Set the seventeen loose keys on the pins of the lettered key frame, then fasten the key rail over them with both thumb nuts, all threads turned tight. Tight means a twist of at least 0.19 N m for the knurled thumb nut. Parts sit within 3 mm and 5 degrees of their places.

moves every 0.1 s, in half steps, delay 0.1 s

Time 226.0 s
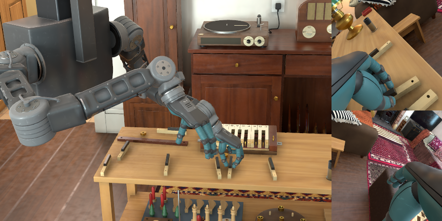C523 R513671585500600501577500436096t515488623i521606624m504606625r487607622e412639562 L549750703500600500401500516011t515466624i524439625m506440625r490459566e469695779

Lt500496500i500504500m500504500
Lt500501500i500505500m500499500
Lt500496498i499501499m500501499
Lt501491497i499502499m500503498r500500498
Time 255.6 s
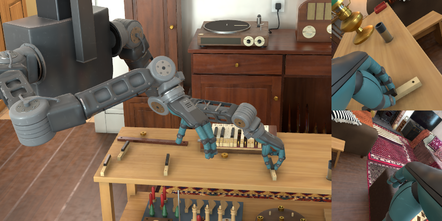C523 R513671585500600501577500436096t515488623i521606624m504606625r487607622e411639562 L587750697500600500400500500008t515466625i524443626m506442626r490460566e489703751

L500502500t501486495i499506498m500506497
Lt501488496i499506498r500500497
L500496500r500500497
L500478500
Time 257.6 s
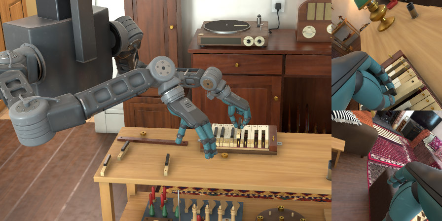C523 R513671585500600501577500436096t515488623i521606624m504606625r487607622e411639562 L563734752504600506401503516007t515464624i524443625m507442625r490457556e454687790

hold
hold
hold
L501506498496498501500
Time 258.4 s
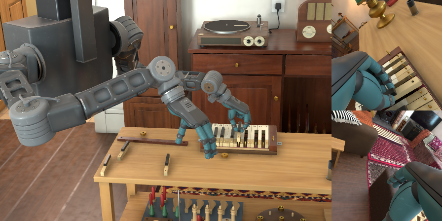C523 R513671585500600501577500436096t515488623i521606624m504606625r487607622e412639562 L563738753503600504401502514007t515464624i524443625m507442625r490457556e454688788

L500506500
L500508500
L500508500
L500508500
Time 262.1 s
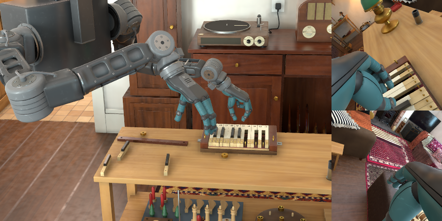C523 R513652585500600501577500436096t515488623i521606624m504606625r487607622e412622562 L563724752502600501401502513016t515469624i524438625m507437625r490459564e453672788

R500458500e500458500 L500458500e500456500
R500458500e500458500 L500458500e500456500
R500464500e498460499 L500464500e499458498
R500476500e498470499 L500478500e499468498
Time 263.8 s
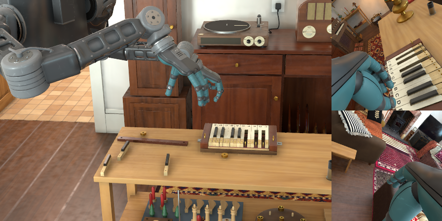C523 R507640605500600501586500448096t515488623i521606624m504606625r487607622e410609567 L532712778502600501400502498016t515469625i524438625m507437625r490460566e418659797

B447481557
B454486548
B465491537
B478495523
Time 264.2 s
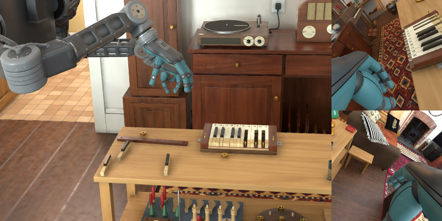C523 R496641630500600501593500463096t515488623i521606624m504606625r487607622e407609576 L492712804502600501402502482016t515469625i524438625m507437625r490460566e377659804

hold
hold
hold
hold
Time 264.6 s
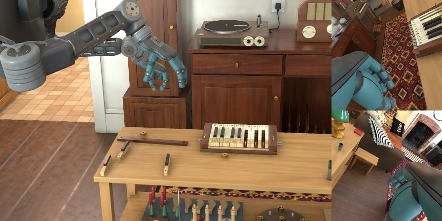C523 R493641636500600501594500467096t515488623i521606624m504606625r487607622e406609579 L482712810502600501403502478016t515469625i524438625m507437625r490460566e367659805

hold
hold
hold
L492504485500502500500t500502500i499498500m500499500
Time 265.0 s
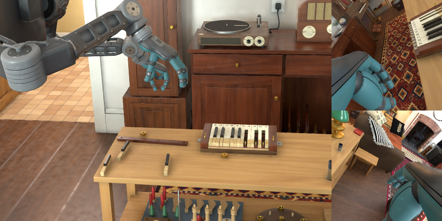C523 R493641636500600501594500467096t515488623i521606624m504606625r487607622e406609579 L482712810502600502402502478016t515469625i524438625m507437625r490460566e367659805

L482510468500506500500
L469520444500512500500
L461526429500514500500
L454530417498516501500
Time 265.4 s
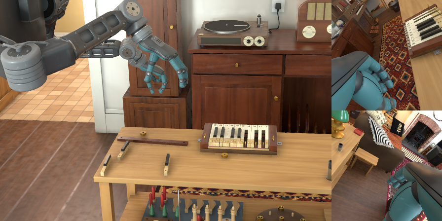C523 R493641636500600501594500467096t515488623i521606624m504606625r487607622e406609579 L479714804502600502402502482019t515470625i523436625m507437625r490460566e364659803

L452532410498518501500
L452532410500520500500
L452532410500518500500
L450532410498518501500
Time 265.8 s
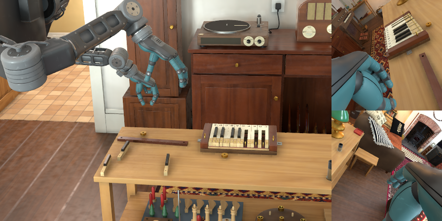C523 R493641636500600501594500467096t515488623i521606624m504606625r487607622e406609579 L469721786501600501400501495019t515471625i523436625m507436625r490460566e356659797

L450530410498518501500
L451530412500518500500
L452532410499518502500
L452534410498520501500e486494492
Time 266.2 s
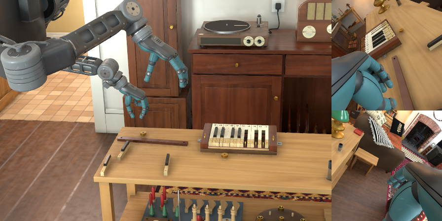C523 R493641636500600501594500467096t515488623i521606624m504606625r487607622e406609579 L459727768501600501400501507019t515471625i523436625m507436625r490460566e348659791

L453534413498518501500e493492502
L456542424500514500500e494500492
L464548434500510500500e501508490
L477546456e506510493
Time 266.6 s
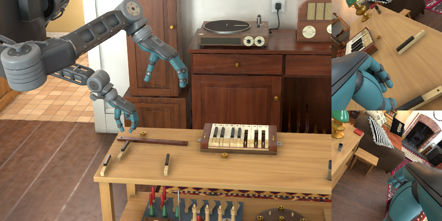C523 R493641636500600501594500467096t515488623i521606624m504606625r487607622e406609579 L449735750500600501402500520019t515471625i523436625m507436625r490460566e346659788

L490538483
L499522498
L500508500
hold
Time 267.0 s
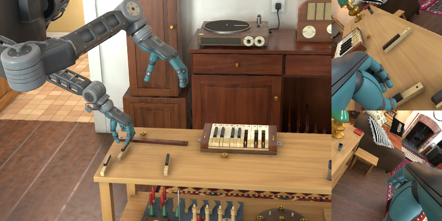C523 R493640636500600501594500467096t515488623i521606624m504606625r487607622e406609579 L446743744500600500402500522019t515471625i523436625m507436625r490460566e347660786

hold
hold
hold
L502500499
hold
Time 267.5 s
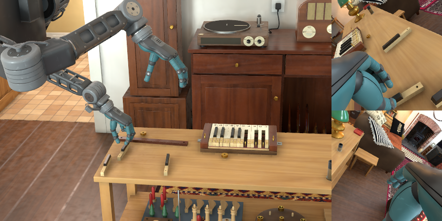C523 R493641636500600501594500467096t515488623i521606624m504606625r487607622e406609579 L446743744500600500402500522019t515471625i523436625m507436625r490460566e347660787

hold
hold
L500514500
L500530500
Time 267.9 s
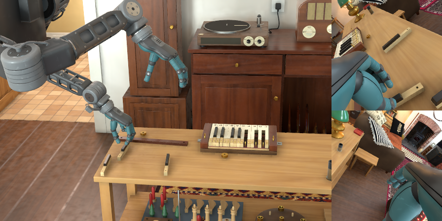C523 R493641636500600501594500467096t515488623i521606624m504606625r487607622e406609579 L446744744500600500402500522019t515471625i523436625m507436625r490460566e347661786

L500536500498500501500
L498532499t500494500i500504500m500505500e515506506
L500520500500500500500e511502507
L500510500t500494500i500504500m500505500
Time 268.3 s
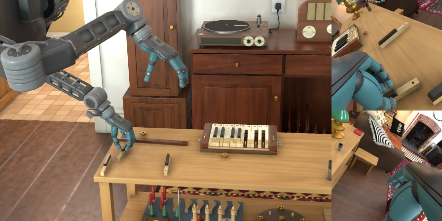C523 R493640636500600501594500467096t515488623i521606624m504606625r487607622e406609579 L446750744500600499402500522015t515468625i523438625m507439625r490460566e349662786

Lt500494500i500504500m500505500
Lt500499500i500504501m500501500
Li500504500
Lt500495499i500501500m499503499
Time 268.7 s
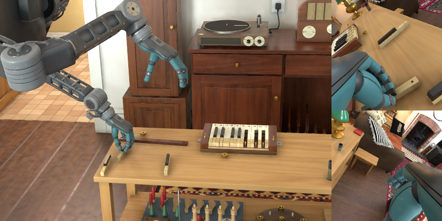C523 R493641636500600501594500467096t515488623i521606624m504606625r487607622e406609579 L446750744500600500402500522009t515466625i524442626m507441626r490460566e350662786

Lt500490497i500502498m499505498r500500499
Lt501485496i499503498m499507498r500500497
L499498502t501485495i499505498m500507497
L500478500i499506498r500500497
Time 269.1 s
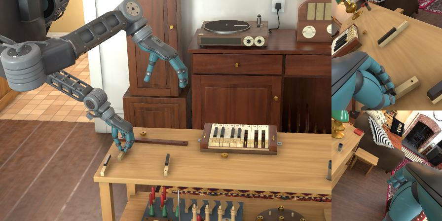C523 R493641636500600501594500467096t515488623i521606624m504606625r487607622e406609579 L446751744500600500402500522007t515464625i524441625m506442626r490460564e350662786

L500454500t501487496r500500497
L500428500
L499412502r500500497
L498422499
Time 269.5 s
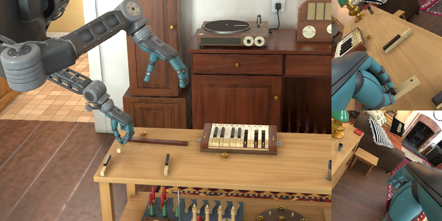C523 R493641636500600501594500467096t515488623i521606624m504606625r487607622e406609579 L446740744500600500402500522006t515464625i524442625m507442626r490460561e348660789

L500446500r500499497
L501472498
L500490500
Lr500499498
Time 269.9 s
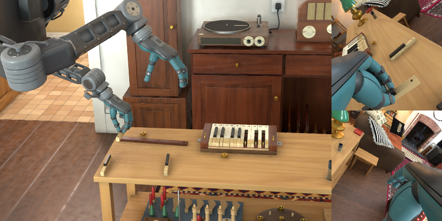C523 R493641636500600501594500467096t515488623i521606624m504606625r487607622e406609579 L446730744500600500402500522006t515464625i524442625m507442626r490459558e346656792

hold
B501501499
B509502494
B523504484
B538507473
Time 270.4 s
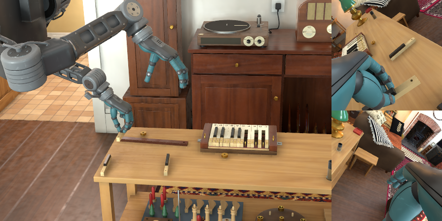C523 R494641634500600501594500466096t515488623i521606624m504606625r487607622e406609578 L448730744500600500403500523006t515464625i524442625m507442626r490458556e347656792

B550510465
B556512461
B556514461
B549514465
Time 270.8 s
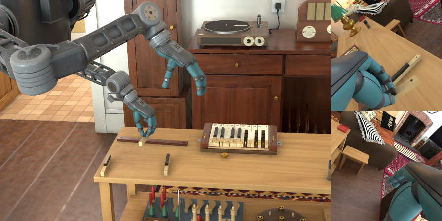C523 R508640617500600501590500457096t515488623i521606624m504606625r487607622e414609572 L473730731500600500405500533006t515464625i524442625m507442626r490458556e375656789

B537512473
B522508483
hold
hold
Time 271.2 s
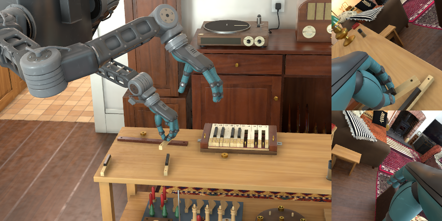C523 R518640606500600501587500450096t515488623i521606624m504606625r487607622e421609567 L491730722500600500408500539006t515464625i524442625m507442626r490458556e400656787

hold
hold
hold
hold
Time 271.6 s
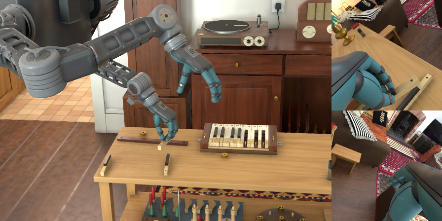C523 R517640607500600501587500451096t515488623i521606624m504606625r487607622e421609567 L489730722500600500408500539006t515464625i524442625m507442626r490458556e399656787

hold
L519498507500498500500
L541498515500496500500
L572498526502494499500
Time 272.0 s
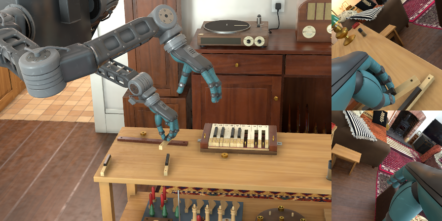C523 R516641607500600501587500451096t515488623i521606624m504606625r487607622e421609567 L492730723500600500408500538006t515464625i524442625m507442626r490458556e400657787

L592500535502492499500
L604502538503490497500
L607504539503490497500
L609504540502490499500
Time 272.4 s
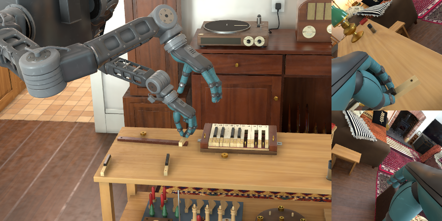C523 R517641607500600501587500451096t515488623i521606624m504606625r487607622e421609567 L511730730501600501405501532006t515464625i524442625m507442626r490458556e413662788

L611502542502490499500
L609502542503490497500
L607502539503490497500
L607502539502490499500
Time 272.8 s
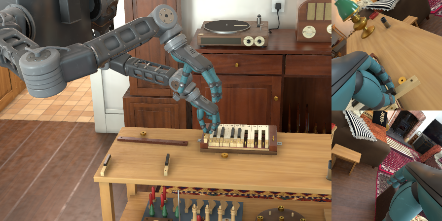C523 R517641607500600501587500451096t515488623i521606624m504606625r487607622e421609567 L534731739502600503403501526006t515464625i524442625m507442626r490458556e429666788

L609502540502490499500
L609502540505490497500
L606504539505490497500
L592506535
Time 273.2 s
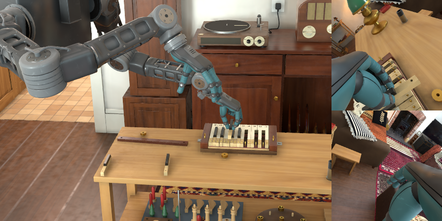C523 R517641607500600501587500451096t515488623i521606624m504606625r487607622e421609567 L556731747503600505402502519006t515464625i524442625m507442626r490458556e447668785

L573510528501496498500
L541522517
L517530505501498498500
L502522501
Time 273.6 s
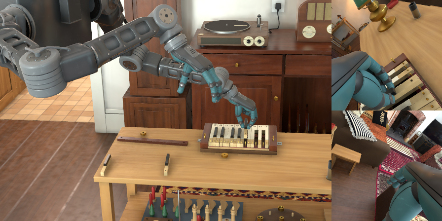C523 R517640607500600501587500451096t515488623i521606624m504606625r487607622e421609567 L569735752503600506401502516006t515464625i524442625m507442626r490458556e460667781

L500508500
hold
L500500500
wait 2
L498500499
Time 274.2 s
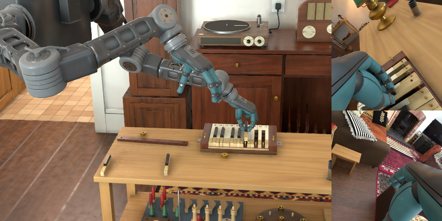C523 R517641607500600501587500451096t515488623i521606624m504606625r487607622e421609567 L569737752504600506401503516006t515464625i524442625m507442626r490458556e460668780

hold
hold
hold
L500502500500502500500
L500506500501504502500
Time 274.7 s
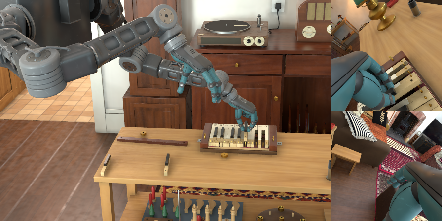C523 R517641607500600501587500451096t515488623i521606624m504606625r487607622e421609567 L569737751504600506401503516006t515464625i524442625m507442626r490458556e460668780

L500506500
L501506498500502500500
L501508498
L498510499
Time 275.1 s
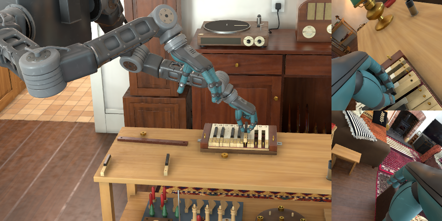C523 R517640607500600501587500451096t515488623i521606624m504606625r487607622e421609567 L569738751503600507402502518006t515464625i524442625m507442626r490458556e460668780

L500510500
L500510500
L501508498
hold
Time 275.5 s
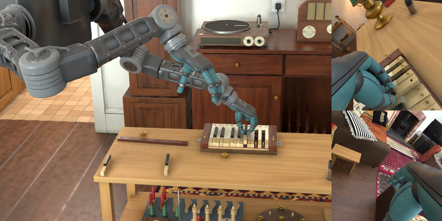C523 R517641607500600501587500451096t515488623i521606624m504606625r487607622e421609567 L569740751503600507402502518006t515464625i524442625m507442626r490458556e461668779

hold
hold
L499502502498500501500
L499506502496500501500t501488496i498507497m499508496r500499500
L501508504494500500500
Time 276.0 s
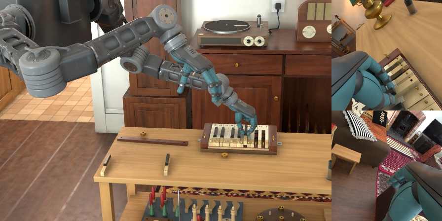C523 R517640607500600501587500451096t515488623i521606624m504606625r487607622e421609567 L569741751503600505402502518006t516464625i524442625m507442626r490458556e461668779

L501510502494500500500t500491497i499505498m499506497
L501506502496500501500t500496499i500501500m500502500
Lt500501500i501498501m501498501r500501500
Lt500503500i501496500m501496500
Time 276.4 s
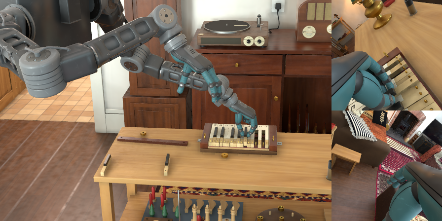C523 R517641607500600501587500451096t515488623i521606624m504606625r487607622e421609567 L569742751502600502402502518008t515465625i523441625m506442626r490457556e461668779

Lt500505500i500495500m500495500
Lt500505499i500495500m500496499r500501504
Lt500503499i500499500r500501505
Lm500500499r500500507
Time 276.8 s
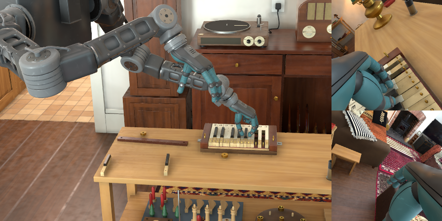C523 R517640607500600501587500451096t515488623i521606624m504606625r487607622e421609567 L569742751502600502402502518016t515468624i524436625m507437626r490459558e461668779

Lt500502500r500501506
Lt499503501r500501505
hold
hold
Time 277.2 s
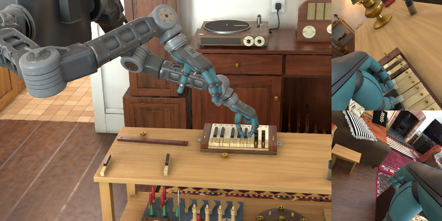C523 R517640607500600501587500451096t515488623i521606624m504606625r487607622e421609567 L569742751502600502402502518015t515468624i524437625m507437625r490460565e461668779

L494482498t499505501i500499500m499499500
L487464494
L459458483500498500500
L432464467t501500500
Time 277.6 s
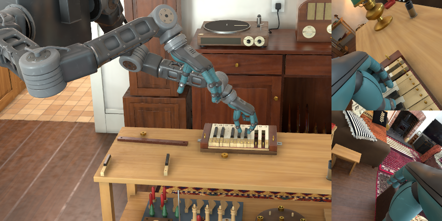C523 R517641607500600501587500451096t515488623i521606624m504606625r487607622e421609567 L567737751502600502402502518020t514472625i524437625m506436625r490460566e460667781

L409482453498496501500t501498499
L403494451
L401500451499496502500t500499500
L401500451499496502500
